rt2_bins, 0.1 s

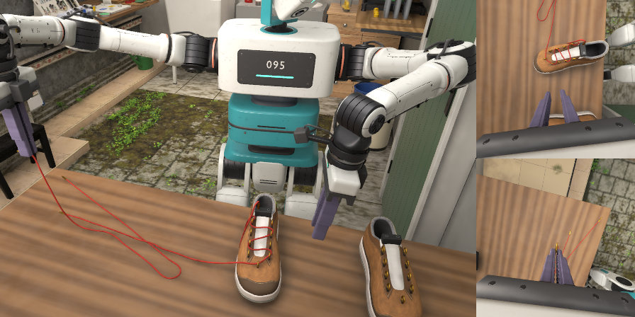R 488 -517 261, -1 1 -100, -100 7 1, 5. L 539 123 167, 0 -14 -99, -100 0 0, 24. Base. Camera 1118 31 695, -83 -11 -54, -14 99 1

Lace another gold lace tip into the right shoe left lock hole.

0 132 123 117 128 128 131 242 128 128 128 128 128 128 206 128 128 128
